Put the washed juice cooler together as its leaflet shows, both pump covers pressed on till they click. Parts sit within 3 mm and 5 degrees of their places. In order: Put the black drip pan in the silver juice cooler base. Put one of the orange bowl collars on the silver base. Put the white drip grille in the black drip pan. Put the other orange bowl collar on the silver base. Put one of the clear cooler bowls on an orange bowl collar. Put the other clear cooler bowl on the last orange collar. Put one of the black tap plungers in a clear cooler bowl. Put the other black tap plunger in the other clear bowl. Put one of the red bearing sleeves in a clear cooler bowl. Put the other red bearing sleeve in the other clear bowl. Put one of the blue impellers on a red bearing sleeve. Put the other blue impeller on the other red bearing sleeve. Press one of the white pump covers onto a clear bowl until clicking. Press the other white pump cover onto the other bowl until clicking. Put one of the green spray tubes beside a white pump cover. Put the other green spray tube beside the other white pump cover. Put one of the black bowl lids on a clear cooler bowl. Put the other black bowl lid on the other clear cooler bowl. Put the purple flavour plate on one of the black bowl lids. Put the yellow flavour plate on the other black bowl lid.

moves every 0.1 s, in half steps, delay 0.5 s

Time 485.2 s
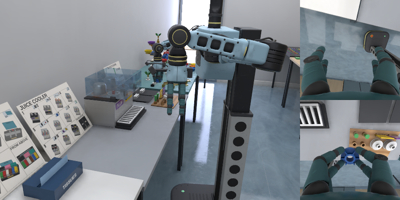C519 R517615697504600499528500596024t519480630i519520630m481522631r481478631e587538709 L523574454500600500509500600112t519566631i519434631m481434631r481566631e598534460

R367464425498500495500
R363496421499500493500
R366520422498500495500
R385560433500500496500
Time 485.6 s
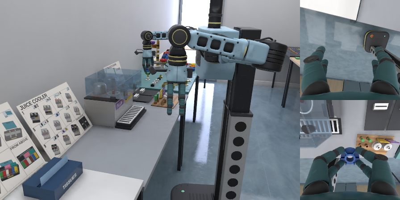C519 R500595688508600498528500596024t519480630i519520630m481522631r481478631e570541708 L523574454500600500509500600112t519566631i519434631m481434631r481566631e598534460

R412596448
R448612469500500500500
R475606486
R493580497
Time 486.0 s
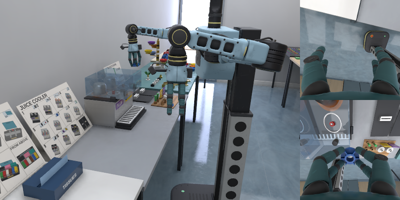C519 R477586676512599496528500596024t519480630i519520630m481522631r481478631e544542698 L523574454500600500509500600112t519566631i519434631m481434631r481566631e598534460

R500554500
R502528501
hold
Rt500503499i500493498m500490497r500510497
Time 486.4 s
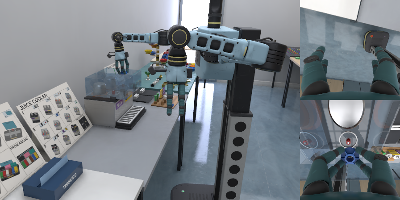C519 R461597666516599496528500596024t519480630i519520630m481522631r481478631e527546683 L523574454500600500509500600112t519566631i519434631m481434631r481566631e598534460

hold
hold
R503502503
R503506503501500503500
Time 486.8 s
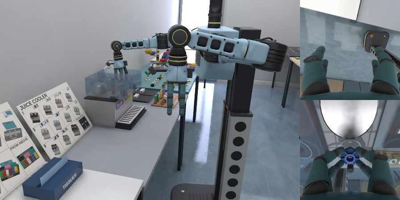C519 R459611665515599496528500596024t519480630i519520630m481522631r481478631e526550680 L523574454500600500509500600112t519566631i519434631m481434631r481566631e598534460

R503510503
R504512502
R502510501
R502506501
R504504500
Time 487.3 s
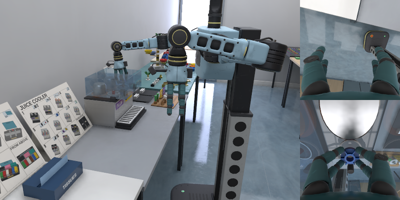C519 R459612665515599496528500596025t519479630i519521630m481522631r481478631e526551680 L523574454500600500509500600112t519566631i519434631m481434631r481566631e598534460

hold
R507502499
R506506501499500502500
R506508501499500506500
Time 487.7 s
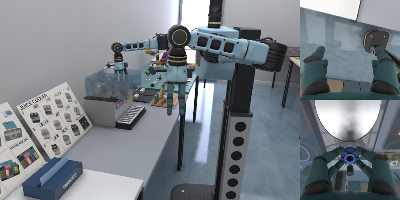C519 R459614666514599496528500596025t519479630i519521630m481522631r481478631e527551681 L523574454500600500509500600112t519566631i519434631m481434631r481566631e598534460

R506510501501500507500
R506514501503500508500t499506498i500491497m500488496r500513496
R501500503500500500500t499507498i500489496m500486495r500515495
R504498502500500500500
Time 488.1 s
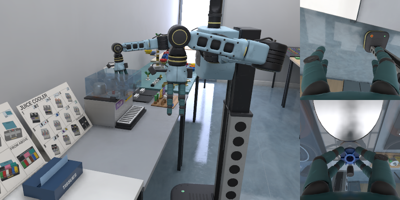C519 R460614665514599496528500596025t519479630i519521630m481522631r481478631e527552681 L523574454500600500509500600112t519566631i519434631m481434631r481566631e598534460

hold
R502498501
hold
hold
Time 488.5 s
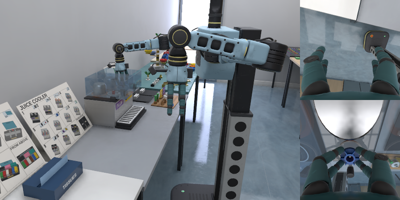C519 R460615665510599497528500596025t519479630i519520630m481522630r481478630e529552683 L523574454500600500509500600112t519566631i519434631m481434631r481566631e598534460

R504488500501500503500t500506499i500491498m500488497r500513497
R504480502500500500500t500504499i500494498m500491497r500510497
R499480502499500497500
R497488503497500492500m500490497
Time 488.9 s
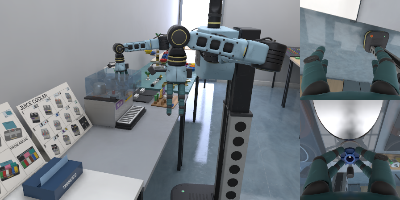C519 R460615665510599497529500596025t519480630i519520630m481522630r481478630e529552684 L523574454500600500509500600112t519566631i519434631m481434631r481566631e598534460

hold
R500498500500500496500
R502498501
hold
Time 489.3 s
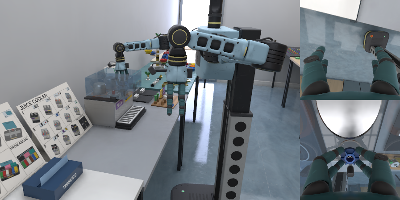C519 R460613665510600497528500596025t519479630i519521630m481522630r481478631e529551684 L523574454500600500509500600112t519566631i519434631m481434631r481566631e598534460

hold
R502502501
R502506501497500501500
R502510501
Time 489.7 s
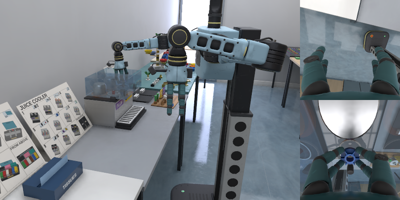C519 R459612665513599496529500596026t519479630i519521630m481522630r481478631e527551682 L523574454500600500509500600112t519566631i519434631m481434631r481566631e598534460

R502510501
R502508501
R504506502
R506504501
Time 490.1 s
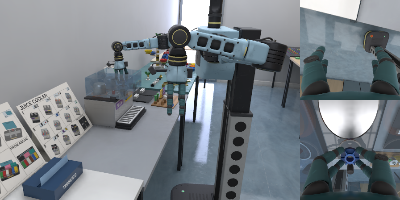C519 R459612665513599496528500596026t519479630i519521630m481522630r481478631e527551682 L523574454500600500509500600112t519566631i519434631m481434631r481566631e598534460

R506504501
R506504501499500502500
R506504501500500504500
R506508501501500507500
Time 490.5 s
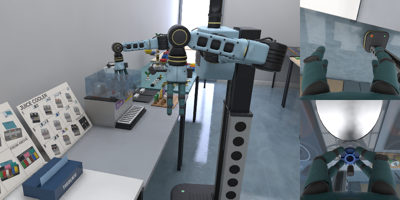C519 R459614665513599495528501596026t519479630i519521630m481522630r481478631e527552681 L523574454500600500509500600112t519566631i519434631m481434631r481566631e598534460

R504510500503500508500
R503510499503500508500
R502508501503500512500
R504506502505500518500
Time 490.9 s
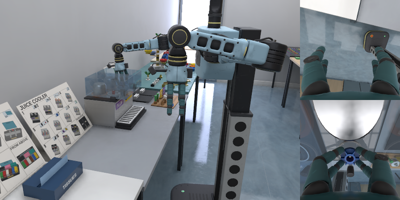C519 R460615665513599495528501596026t519479630i519521630m481522630r481478630e528552682 L523574454500600500509500600112t519566631i519434631m481434631r481566631e598534460

R506506501505500518500
R506508501503500512500t499505499i501491498m501488497r501512496
R504508502501500507500t499506499i501490498m501487497r501514496
Rt500507498i501488497m501486496r501515495
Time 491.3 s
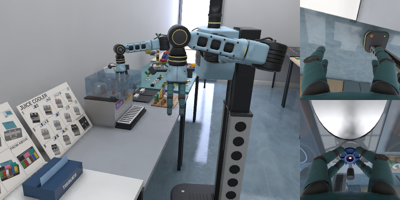C519 R460616665508600497528501596026t519479630i519521630m481522630r481478630e530553684 L523574454500600500509500600112t519566631i519434631m481434631r481566631e598534460

R501500503497500497500t500507498
R501500503498500495500
hold
hold
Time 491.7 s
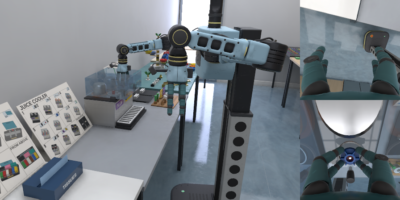C519 R460616665499600500528501596025t519479630i519521630m481522630r481478630e533553688 L523574454500600500509500600112t519566631i519434631m481434631r481566631e598534460

hold
hold
Rt499505498i501491497m501488496r501512496
R501502503495500497500t499507498i501489497m501486496r501515495
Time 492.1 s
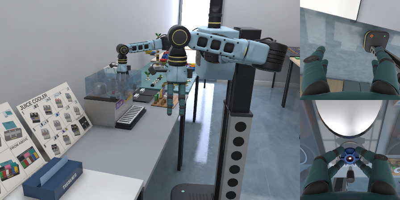C519 R460616665500600499528501596025t519480630i519520630m481522630r481478630e533553688 L523574454500600500509500600112t519566631i519434631m481434631r481566631e598534460

R500502504487500494500
R502502505485500500500
R505502504493500515500
R506504501506500520500
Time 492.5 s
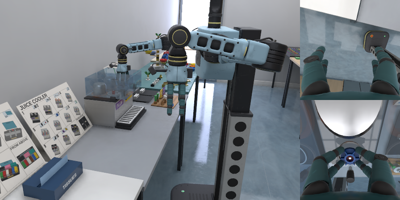C519 R460616665500600499528501596025t519480630i519520630m481522630r481478630e533553688 L523574454500600500509500600112t519566631i519434631m481434631r481566631e598534460

R506504496523500513500
R503504495526500497500t500505498i501491497m501488496r501512496
R497504497517500482500t500506499i500489497m500486496r500514496
R496502500503500479500t500503499i500493498m500490497r500510497
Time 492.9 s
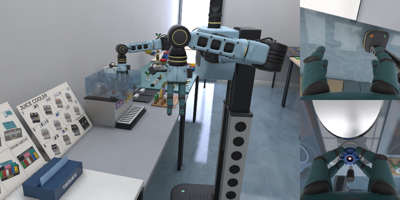C519 R460616665501600493528506596025t519480630i519520630m481522630r481478630e533553687 L523574454500600500509500600112t519566631i519434631m481434631r481566631e598534460

R499500502493500490500
R504502502489500504500t500504499i500492498m500488497r500512497
R505504503491502509500t499505499i500489497m500486496r500513496
R505504503494500508500t499503499i501493498m500490497r500510497
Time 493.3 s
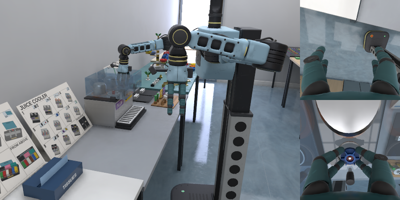C519 R461617665497600504528497596025t519480630i519520631m481522630r481478630e535553689 L523574454500600500509500600112t519566631i519434631m481434631r481566631e598534460

Rt499504499i501492498m501489497r501511497
Rt500506498i501491497m500488496r500513496
Rt500507498i500490497m500486496r500515495
Ri500489496
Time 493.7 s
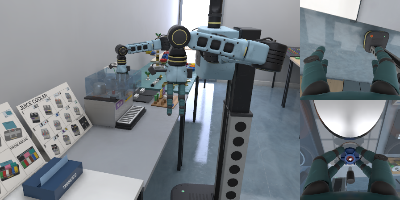C519 R460617665501600501528498596025t519480630i519521631m481522630r481478630e532553686 L523574454500600500509500600112t519566631i519434631m481434631r481566631e598534460

hold
R502500501500500500500
hold
hold
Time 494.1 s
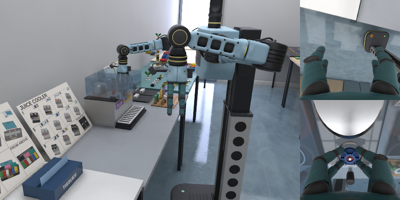C519 R460617665498600500528501596025t519479630i519520630m481522630r481478630e534553688 L523574454500600500509500600112t519566631i519434631m481434631r481566631e598534460

hold
hold
hold
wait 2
Rt500505499i500492498m500489497r500512497
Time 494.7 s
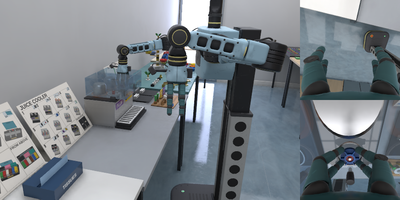C519 R460617665499600500528500596025t519480630i519520630m481522630r481478630e534553688 L523574454500600500509500600112t519566631i519434631m481434631r481566631e598534460

Rt500502499i500497499m500496499r500504499
R502502501498500499500t500499500i500501500m500501500r500499500
Rt500497500i500503500m500503500r500497500
Rt500496500i500504500m500504500r500496500
Rm500504500r500496500
Rm500504500r500495500
Ri500503500m500505500
Rm500505501r500496501
Rm500505501r500497501
R503500503i500502501m500505501r500497501
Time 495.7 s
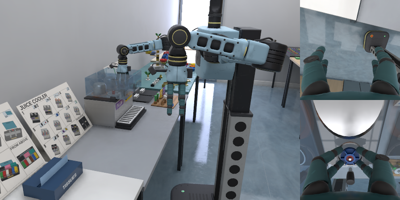C519 R460617665499600499528501596031t519476630i519523630m481523630r481477630e534553688 L523574454500600500509500600112t519566631i519434631m481434631r481566631e598534460

R503498503i500501500m500506501
Ri500500501
R502498501i500499500m500505501r500499500
R502498501r500502500
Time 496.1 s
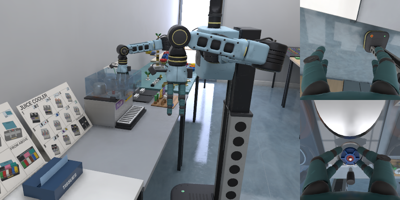C519 R460617665499600499528501596034t519475630i519525630m481524630r481473630e534553688 L523574454500600500509500600112t519566631i519434631m481434631r481566631e598534460

Rm500502501
hold
Rm500500501
R502496501m500499500
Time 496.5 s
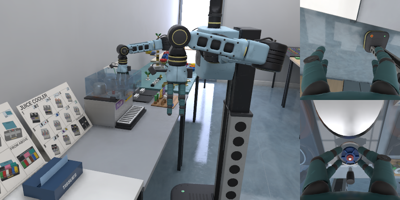C519 R460617665499600499528501596035t519475630i519526630m481528630r481471631e534553688 L523574454500600500509500600112t519566631i519434631m481434631r481566631e598534460

R502482501m500498500
R502460501t500498500i500501500
R501424503t500498501i500502501r500499500
R507392503t500498501i500503501
R527372513t500498501
R553374523r500499500
R591404538
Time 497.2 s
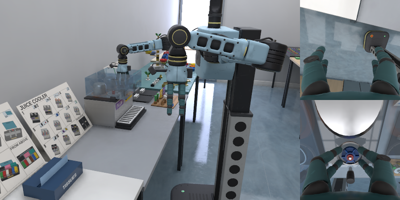C519 R460617665499600499528501596035t519475630i519525630m481530631r481473631e534553688 L523574454500600500509500600112t519566631i519434631m481434631r481566631e598534460

R622438550
R642472559500500496500
R649492563
R645516559
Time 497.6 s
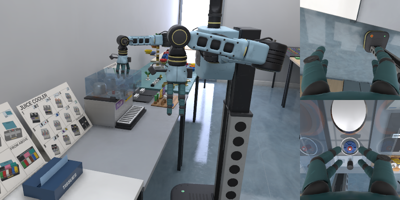C519 R461603665498600499528501596039t519473631i519527631m481529631r481473631e535547691 L523574454500600500509500600112t519566631i519434631m481434631r481566631e598534460

R637540552
R622576546
R607604541
R597620538
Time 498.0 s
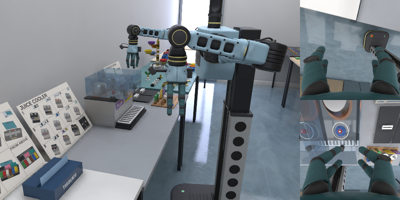C519 R479587673497600500528501596040t519472631i519528631m481528631r481472631e551543702 L523574454500600500509500600112t519566631i519434631m481434631r481566631e598534460

R591626536
R592626534499500497500
R590626533e546488495
R590626533e531494495
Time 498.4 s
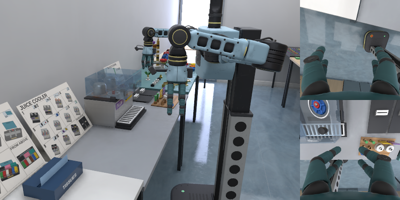C519 R503593682498600500528501596040t519472631i519528631m481528631r481472631e575540709 L523574454500600500509500600112t519566631i519434631m481434631r481566631e598534460

R588626534e521498497
R586620533
R579610530
R562586522
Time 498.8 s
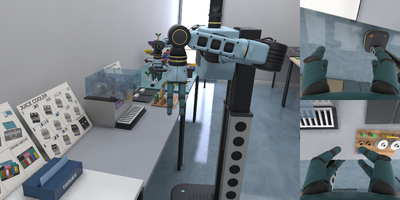C519 R519615689500600499528501596040t519472631i519528631m481528631r481472631e589537709 L523574454500600500509500600112t519566631i519434631m481434631r481566631e598534460

R545560517
R524532509
R514514504503500499500
hold
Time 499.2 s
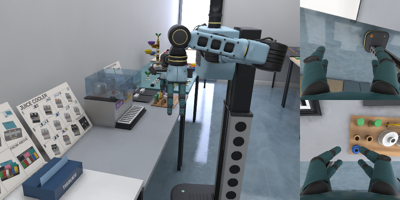C519 R534637695501600499528501596040t519472631i519528631m481528631r481472631e593536708 L523574454500600500509500600112t519566631i519434631m481434631r481566631e598534460

hold
R500498500
R500502500
R497512501
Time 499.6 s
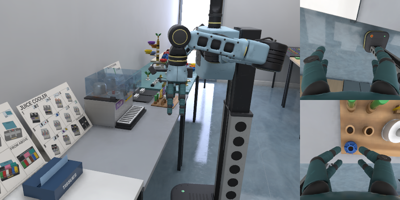C519 R543650698501600499528501596040t519472631i519528631m481528631r481472631e592537708 L523574454500600500509500600112t519566631i519434631m481434631r481566631e598534460

R497528501499500502500
R497544501
R497554501
R498554499
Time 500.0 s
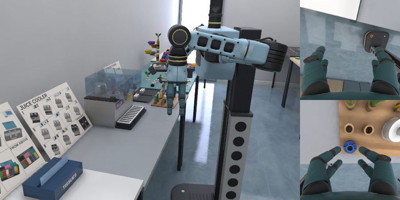C519 R543650698501600500528500596040t519472631i519528631m481528631r481472631e592537708 L523574454500600500509500600112t519566631i519434631m481434631r481566631e598534460

R500544500
R500528500
hold
hold
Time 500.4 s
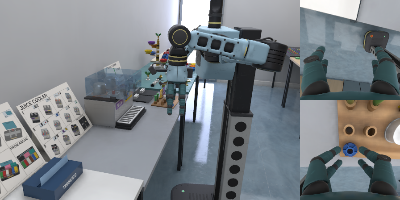C519 R543655698500600500528500596040t519472631i519528631m481528631r481472631e589539709 L523574454500600500509500600112t519566631i519434631m481434631r481566631e598534460

Rt499505500i500495500m500495500r500505500
hold
Rt500505500i500495500m500495500
Rt500505500i500495500m500495500r500504500
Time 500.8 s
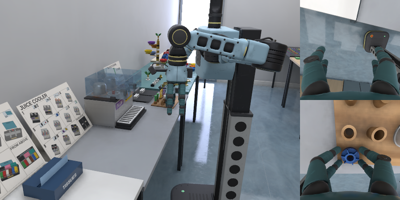C519 R542663698500600499528500596040t519472631i519528631m481528631r481472631e584544709 L523574454500600500509500600112t519566631i519434631m481434631r481566631e598534460

Rt500502499i500497499m500497499
Rt500505498i500492498m500491498r500508498
Rt500507497i500487495m500486495r500514495
Rt500505499i500491497m500490497r500510497
